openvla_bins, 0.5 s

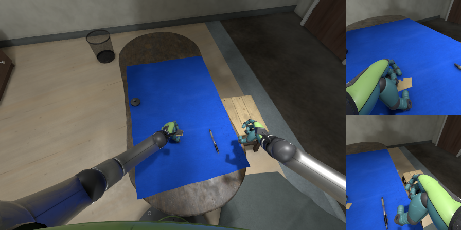R 298 78 772, -52 23 83, 44 -75 48, 27, tips 17 18 106, 16 76 107, 6 43 74, -10 41 66, -21 39 59. L 33 101 950, 51 42 75, 10 84 -53, 26, tips 16 -18 106, 16 -76 107, 6 -43 74, -10 -40 66, -21 -39 60. Head 3 58. Camera 857, 0 -53 -85

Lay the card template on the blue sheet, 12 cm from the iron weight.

128 128 128 128 128 128 72 128 128 128 128 128 128 128 128 128 128 128 128 128 128 128 128 129 129 128 128 128 71 128 128 128 128 128 128 128 128 128 128 128 128 128 128 128 128 128
